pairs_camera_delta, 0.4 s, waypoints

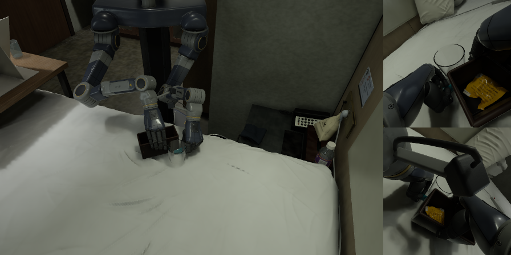R -131 49 1083, 1 78 63, 32 60 -74, 78, tips 15 2 125, 22 100 126, 4 90 126, -12 93 122, -27 96 107. L -33 99 1108, -31 75 59, -26 -66 70, 0, tips 18 -35 106, 19 -53 108, 7 -45 63, -10 -43 56, -22 -42 51. Base. Camera 1481, 1 -73 -68

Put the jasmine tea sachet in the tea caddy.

R: position x=+0 y=+0 z=+0 rotation rx=+0.0 ry=+0.0 rz=+0.1 grip=-15 thumb thumb_x=-2 thumb_y=+42 thumb_z=-5 index index_x=+0 index_y=-14 index_z=+3 middle middle_x=+0 middle_y=-7 middle_z=-1 ring ring_x=+0 ring_y=+0 ring_z=+0 little little_x=+0 little_y=-5 little_z=+2 | L: position x=+3 y=-9 z=-8 thumb thumb_x=+0 thumb_y=-3 thumb_z=-1 index index_x=+1 index_y=+4 index_z=-2 middle middle_x=+0 middle_y=+0 middle_z=+1 ring ring_x=+0 ring_y=+0 ring_z=+0 little little_x=+1 little_y=+1 little_z=+0 | base forward=+0 left=+0 turn_left=+0.0
